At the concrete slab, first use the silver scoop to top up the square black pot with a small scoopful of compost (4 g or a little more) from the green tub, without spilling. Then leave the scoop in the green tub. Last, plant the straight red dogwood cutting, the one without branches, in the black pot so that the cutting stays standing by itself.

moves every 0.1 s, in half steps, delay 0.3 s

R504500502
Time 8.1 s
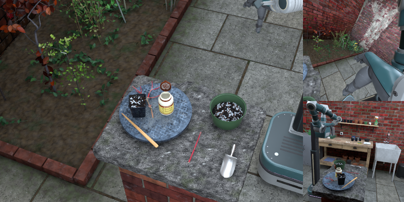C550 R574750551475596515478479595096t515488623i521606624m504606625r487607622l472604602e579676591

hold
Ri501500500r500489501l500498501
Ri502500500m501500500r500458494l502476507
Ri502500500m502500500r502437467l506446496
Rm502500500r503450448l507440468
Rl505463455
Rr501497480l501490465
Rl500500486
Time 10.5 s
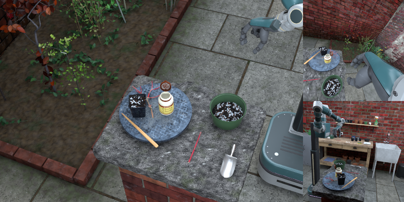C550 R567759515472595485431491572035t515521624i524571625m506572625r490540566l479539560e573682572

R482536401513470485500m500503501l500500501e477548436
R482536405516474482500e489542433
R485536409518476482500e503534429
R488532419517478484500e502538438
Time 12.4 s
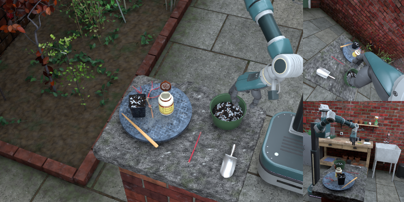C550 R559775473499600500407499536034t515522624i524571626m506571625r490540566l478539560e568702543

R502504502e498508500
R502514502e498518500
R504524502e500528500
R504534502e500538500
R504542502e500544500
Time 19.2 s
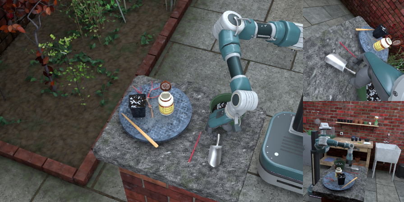C550 R544837483517598496404518522034t515522624i524571626m506571625r490540566l478539560e556768562

R498510502500502502500
R498510502
R500510502
R500510504
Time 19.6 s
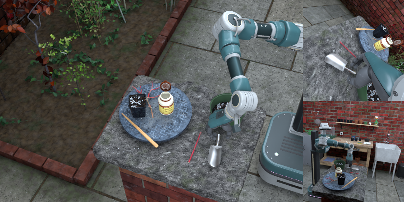C550 R543838483517598496404518523034t515522624i524571626m506571625r490540566l478539560e556769562

R500510502
R498510502
R498510502
R498510502
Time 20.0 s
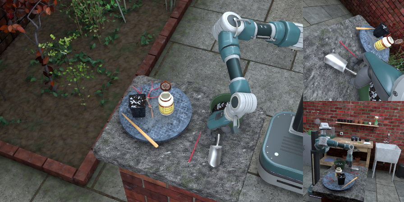C550 R543841483517599496404517523034t515522624i524571626m506571625r490540566l478539560e556770562

R500510502
R500510502
R500510502
R500510502
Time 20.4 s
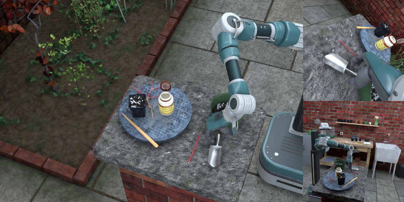C550 R542843484517599496404517523034t515522624i524571626m506571625r490540566l478539560e556770561

R498510502
R498510502
R498510502
R500510502
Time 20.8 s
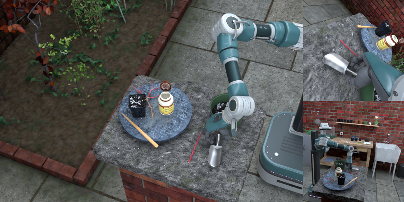C550 R541845484517599496404517523034t515522624i524571626m506571625r490540566l478539560e555771561

R500510502
R500512500
R502498502
hold
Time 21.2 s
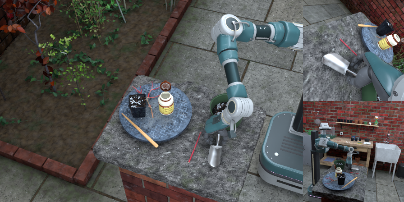C550 R541848484516599496404517523034t515522624i523571625m506571625r490540566l478539560e555772561

R504498500
hold
hold
hold
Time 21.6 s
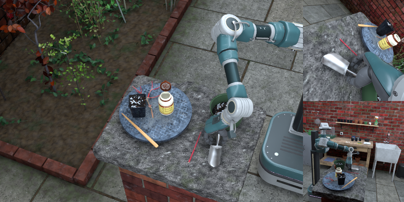C550 R541848484517599496404517523034t515522624i523571626m506571625r490540566l478539560e555772561

R506498499t500503500i500498500m500498500
R506496499t500506500i500495500m500495500
Ri500494500
Rt500505500i500494500m500495500
Rt500504500i500494500m500495500
Rt500504500i500494500m500495500
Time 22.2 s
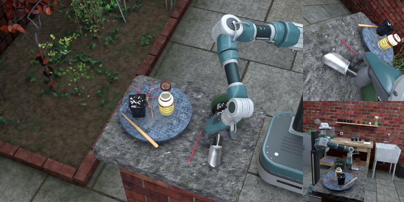C550 R541847484517599496404517523025t515527624i523567626m506567625r490540566l478539560e555772561

Rt500504500i500494500m500495500
Rt500504500i500494500m500495500
Rt500504500i500494500m500495500
Rt499504500i500494500m500495500
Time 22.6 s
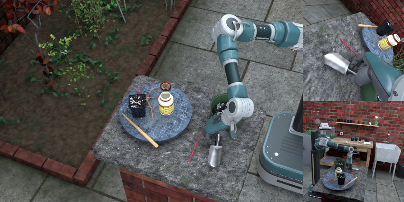C550 R541847484517599496404517523014t515532624i524560626m506561625r490540566l478539560e555772561

Rt500502499i500498499m500499499
Rt501509497i499496498m500497498r500500499l500500499
Rt502517494i498493496m500494496r500500497l501500497
Rt502520493i498491496m500492496
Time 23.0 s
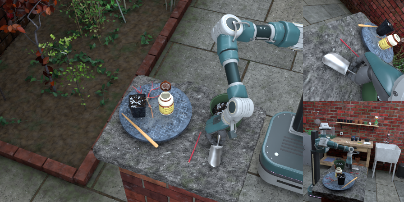C550 R541847484517599496404517523009t515532625i524555626m506557626r490540566l478539560e555772561

Rr500500497l501501497
Ri498491497r500500497
R504496502r500500497l500500498
R504486502r500500497l500500498
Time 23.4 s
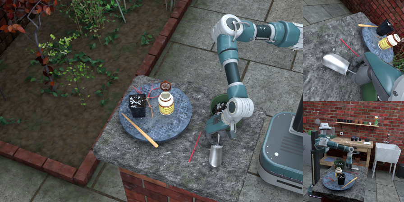C550 R541847484517599496404517523006t515535624i524555625m507557625r490540563l479540557e555772561

R502474502
R502454502r500501497l500501498
R502436502502500502500
R499418506506494503500
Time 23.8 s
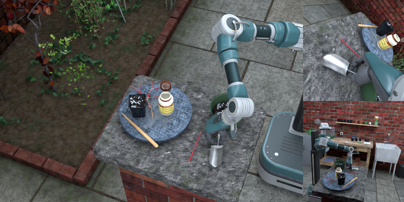C550 R541846484517599496404517523006t515535624i524555626m507557625r490540560l479540554e555771561

R495408511511488507500r499501498l500501498e513472505
R489412515517482512500e514472503
R486424520522478516500e516472498
R484440522526478517500r500502499e514476499
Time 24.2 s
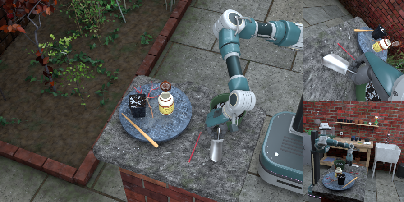C550 R540830485515599500403514520006t515535624i524555626m507557625r490541557l478541552e558765563

R484452522526476517500
R484462522524476518500
R486466523524476518500
R491470527524476518500
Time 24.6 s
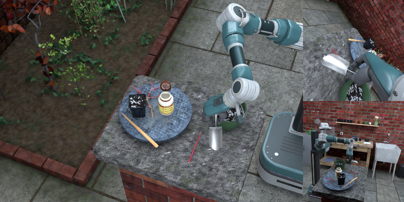C550 R536817490502598518400501505006t515535624i524555626m507557625r490543556l478542551e561760563

R495472529526476517500
R499476532526476517500
R504478536526476517500
R508482539526476516500
